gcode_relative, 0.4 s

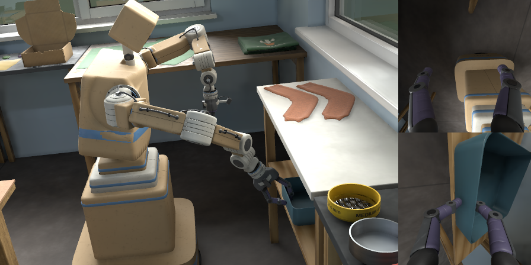R 595 -298 44, 60 0 -80, 80 0 60, 9, tips 0 -13 146, 0 12 147. L 379 154 147, 0 0 -100, 0 -100 0, 126, tips 0 75 146, 0 -74 147. Base. Camera 325 -1667 922, -1 92 -40, 99 -4 -10

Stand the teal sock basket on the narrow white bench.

T1 G91 G1 X0.0 Y0.0 Z0.0 A0.0 B0.0 C0.0 S0.0
T1 M100 (thumb) 0.0 2.5 -1.2
T1 M100 (index) 0.0 -5.1 -1.7
